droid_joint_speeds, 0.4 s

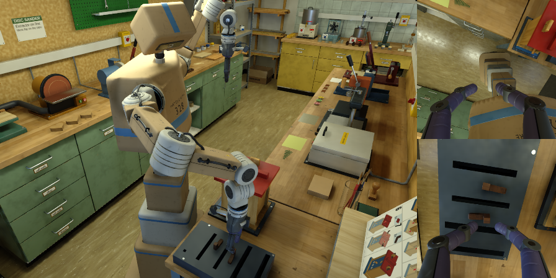R joints 99 60 -123 96 -64 2 53, 356 -444 54, 0 0 -100, 29 96 0, 28, tips 0 -22 146, 0 22 147. L joints 156 15 -105 106 -73 61 -87, 270 129 425, 1 0 -100, 0 -100 0, 30, tips 0 23 146, 0 -23 146. Torso joints 614. Base. Camera 353 -1064 813, -12 85 -51, 99 14 1

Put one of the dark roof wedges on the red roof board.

[-0.18, -0.03, 0.00, -0.10, 0.17, -0.05, -0.03, 0.90, 0.000, 0.017, 0.000, 0.000, -0.018, 0.000, 0.00, 0.00, 0.00, 0.00, 0.00, 0.00, 0.00, 0.76, 0.000, 0.000, 0.000, 0.000, 0.000, 0.000, 0.000, 0.000, 0.000, 0.000]
